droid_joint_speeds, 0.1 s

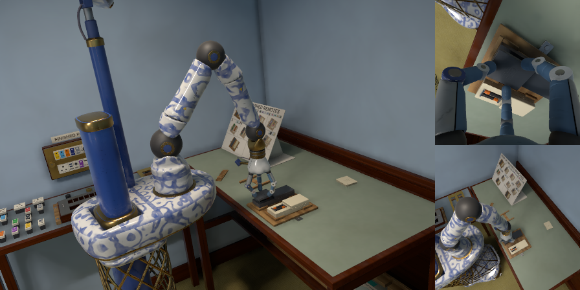R joints 22 30 4 133 -8 18 -6, 372 -104 71, -1 -1 -100, 100 -9 -1, 48, tips 0 -29 145, 30 15 146, -30 15 146. Torso joints 584. Base. Camera -424 -1153 760, 48 81 -34, 83 -55 -13

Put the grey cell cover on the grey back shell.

[-0.03, 0.05, -0.02, 0.01, -0.01, -0.06, 0.02, 0.77, 0.000, 0.000, 0.000, 0.000, 0.000, 0.000, 0.000, 0.000, 0.000, 0.000, 0.000, 0.000, 0.00]
